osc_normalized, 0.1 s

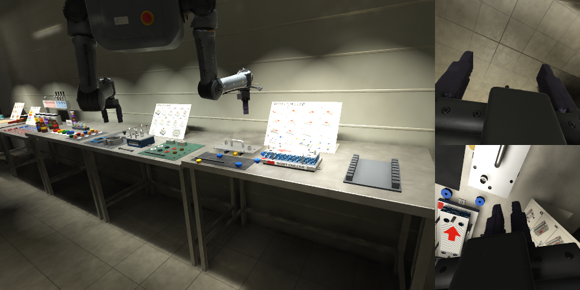R 404 -421 245, 1 -1 -100, 100 1 1, 14. L 342 361 260, 0 0 -100, -29 -96 0, 94. Base. Camera -1034 -328 505, 95 6 -30, 4 -100 -8

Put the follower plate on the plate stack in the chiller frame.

[0.004, 0.014, -0.017, 0.000, -0.008, -0.160, 0.70, 0.000, 0.000, 0.000, 0.000, 0.000, 0.000, -1.00, 0.000, 0.000, 0.000]
